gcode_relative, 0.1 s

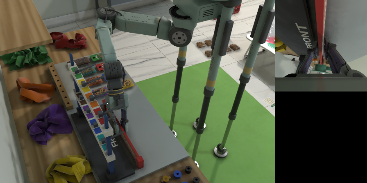R 652 267 810, 10 51 -86, -99 -3 -14, 19. Base. Camera 915 1002 1742, -31 -67 -68, -91 42 0

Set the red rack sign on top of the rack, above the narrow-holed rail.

G91 G1 X0.0 Y0.0 Z0.0 A0.0 B0.0 C0.0 S0.2
